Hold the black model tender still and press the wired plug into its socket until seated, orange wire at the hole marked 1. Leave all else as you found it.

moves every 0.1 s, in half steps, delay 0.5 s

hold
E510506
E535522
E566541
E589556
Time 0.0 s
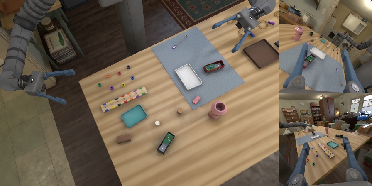C566 R410667330599507490490496401124e338664420 L576674386423507437439464571124e598660505

E592558
E572545
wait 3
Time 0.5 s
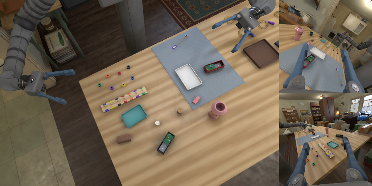C566 R410667330599507490490496401124e338664420 L576674386423507437439464571124e598660505

hold
hold
hold
hold
R514504503499500504482
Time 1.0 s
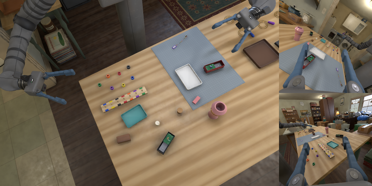C566 R410667330599507490490496401124e338664420 L576674386423507437439464571124e598660505

R533508509497498507460
R565518519493496517460
R597524527490494524460
R622530535488492532460
R635534538486492535460
R643536541487490538460
R645536540487490538460
R645536540487490538470e507478423
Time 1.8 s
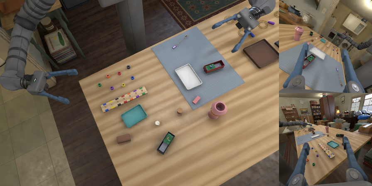C566 R414668331599510491491494401123e339664420 L576674386423507437439464571124e598660505

R645536542485488537500e519482409
R643534546486488535500e534492397
R639532551486486535500e554504390
R635530562488486536500e573518391
R631526571487486538500e592530392
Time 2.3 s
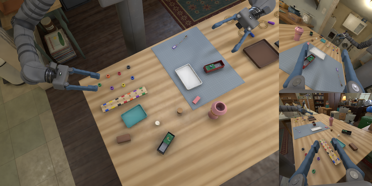C566 R440675338595532495500485401042e338661414 L576674386423507437439464571124e598660505

R627524582487484538500e611536393
R623522587488484536500
R621520591490482537500
R620520593490482537500
R620520594492482538500
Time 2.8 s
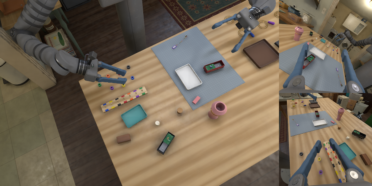C566 R468682347584554500514478403030e345661395 L576674386423507437439464571124e598660505

R616518599492480536500
R607516605492480536500
R599512614492478536500e692444417
R589510623492478536500e693414419
R581508628495478535500e693390430
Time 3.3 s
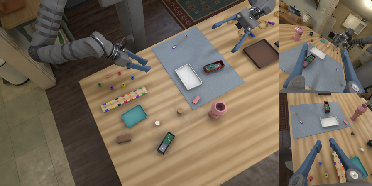C566 R492686364568573504530477407030e370668374 L576674386423507437439464571124e598660505

R571514627497478535500e693396458
R563524619497478535500
R551548600499478534500
R539570576500478532500
R522582547500480528500
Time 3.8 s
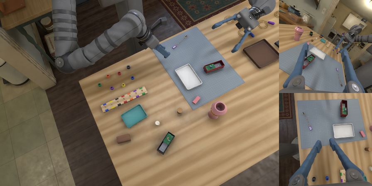C566 R514689385548587508547482414030e407662357 L576674386423507437439464571124e598660505

R513580527500484522500
R506558511501490513500
R502536505502494507500
hold
R500506500
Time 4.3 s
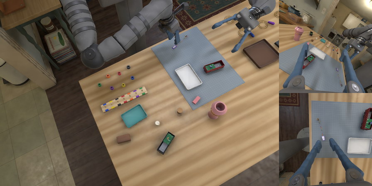C566 R526696407525596511562493422030e441648354 L576674386423507437439464571124e598660505

hold
hold
R500508500500500500497
R500516500500500500493
R501528498
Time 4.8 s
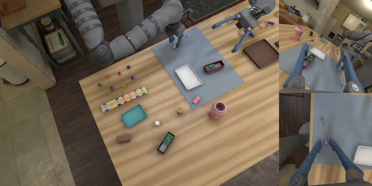C566 R527707410514598513568500427030e448650357 L576674386423507437439464571124e598660505

R503534499500500500495
R503532499
R501524498
R501514498e501496498
R500508500500500500495e502488494
R500506500
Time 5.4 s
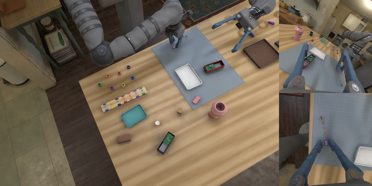C566 R527708410514598513568500427024e447651358 L576674386423507437439464571124e598660505

hold
hold
hold
hold
R499506502500500500493
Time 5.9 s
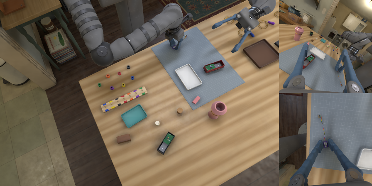C566 R528713410514598513568500427018e447652358 L576674386423507437439464571124e598660505

hold
R499508502500500500493
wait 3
R499506502500500500494
hold
hold
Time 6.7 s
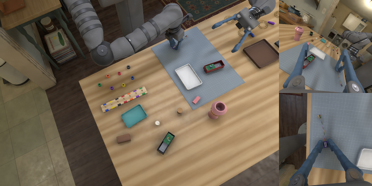C566 R528713410514598513568500427017e447651358 L576674386423507437439464571124e598660505

hold
hold
hold
R501500503 L499502502499500497493
R503492503 L496506505499502497475
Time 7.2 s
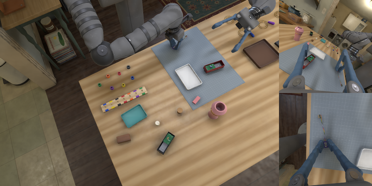C566 R528713410514598513568499427012e447651358 L576674386423507437439464571124e598660505

R505474504501500498500 L492510510496504494500
R507452503500498494500 L488516515495508491460
R511428500498494488500 L483522521492510486460
R514412497497488481500 L479528526492512482460
R516398491495484474500 L475532531491514479468
R518392486494480467500e471462471 L474534533489516479469
R520396476492474465500e462466472 L472538534489518479500
R523404468491470464500e457470472 L471538536487518478495
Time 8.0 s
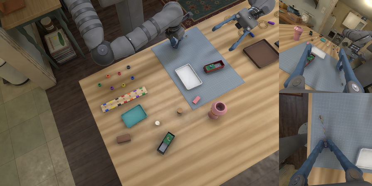C566 R528711410515598513569499427012e448649357 L575676387422508438439467572089e598660505

R528418457487466467500e458470475 L471538536487518478500
R531430450484464470500 L471538536487518478500
R535444443481462473500 L472536534488518480500
R538452437478460474500 L471532529490516481500
R538460436477460476500 L470526521491514484500
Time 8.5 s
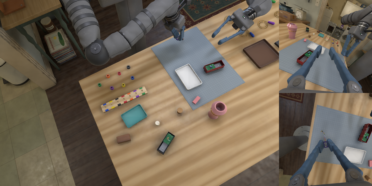C566 R531692408530595512574484435012e444641352 L570681392418515445443479579028e598658507

R539462434476460478500 L469522514492512486500
R535466439478464479500 L466516504
R532470446481468482500 L465510495
R523478458484476485500 L464504488499502497500
R519484469487482489500 L465502484
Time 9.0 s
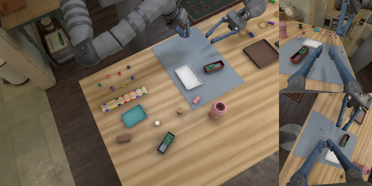C566 R537678399546588511582463458012e438635348 L565689399415522453450494587024e598657509

R512490481 L467502485
R506494490495494496500 L469500486
L475500488
L480500490
L486500492
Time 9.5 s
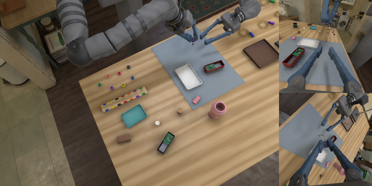C566 R544672387554583512584447484012e433631346 L558692400414526456455500589024e598658508

hold
hold
hold
hold
hold
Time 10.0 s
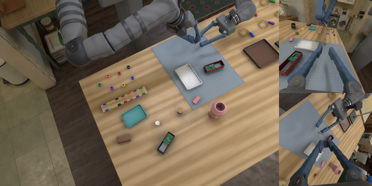C566 R545670385556582511582444490012e433630345 L553692397414526457455500589024e597660507

hold
L499500497501506498500
L498500495504514495497
L497498492509524488500
L497496490512534485495
L498496488514538482500
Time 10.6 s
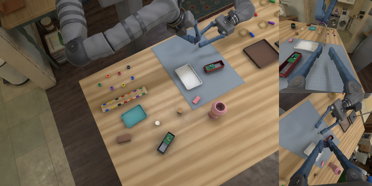C566 R545670385557582511582444490012e433630345 L552692397414526457455500589024e597661507

L495498490511536483500
L491500490510528487500
L488500493
L489500496504508495500
L493500497
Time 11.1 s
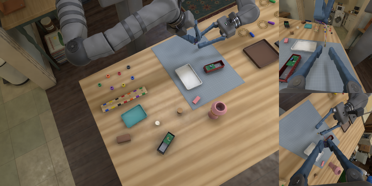C566 R545670385556582511583444490012e433630345 L551692396410532469467498594021e600660500

L496500500501502498497
hold
hold
L500500500
L500500500500500500484
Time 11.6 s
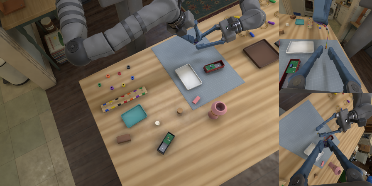C566 R545670385556582511583444490012e433630345 L549692394410540485481495598019e603659487

hold
hold
hold
hold
hold
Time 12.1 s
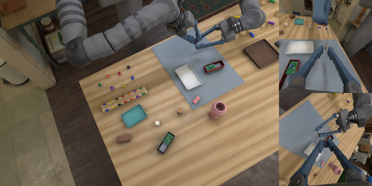C566 R545670385556582511582444490012e433630345 L549692394410540485482495598011e603659487

R500508496 L500496500
R497518492 L500490500
R494536487 L500480500
R493550484 L500472500
R494558489e486540508 L500468500
R497558497 L500466500
R500552504 L500468500
R503546508500500500520 L500472500
R503532508 L500480500
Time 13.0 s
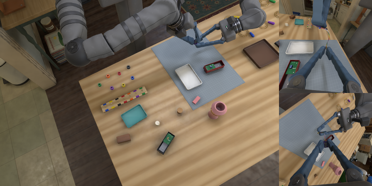C566 R545673384556582511583444490012e432631345 L549690394410540485482495598004e603658487

hold
R499506502
R496500499
R489490489
R483480478500500500516
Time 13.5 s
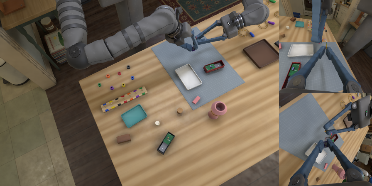C566 R545683383556582511583444490012e430638347 L549684394410540485482495598004e605656487

R472470461500504500500
R466468446503510499540
R462476433507520498540
R462490421510530495540 L499500497503498499500
R464502413513540494535 L499500491509494499500
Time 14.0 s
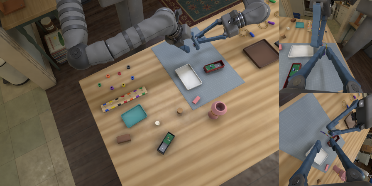C566 R545685384556582511583444490032e429639347 L549683394410540485482495598004e605655487

R465512409514546492521 L498500484518490498500
R466516407514548491500 L494500476527486498500
R466518405515548489500 L495500470536480497500
R467518403515548489500 L492500465541476495500
R467520403518548488500 L493500463545474496500
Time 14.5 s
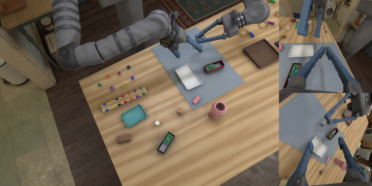C566 R539680375558581509581444484095e420637345 L549683394410540485482495598004e605655487

R466520405518548486500e446546524 L493500463545472494500
R466518405518548486500 L493500463545472496500
R465518404517548483500 L493500463543472495500
R465518404517548483500 L491500462543470495500
R462518405518546481500 L493500463543470495500
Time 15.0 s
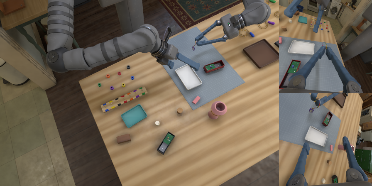C566 R532683355564577498567443453124e407643347 L548683390412545484472478593004e605656483

R461514407521546480500 L493500463543468495500
R459512407521544480500 L493500463542468497500e494508461
R459510408520544478500 L491500462542468497500e492508460
R455510407520542478500 L493500463540466496500e492508460
R455508407520542476500 L494498461540466496500
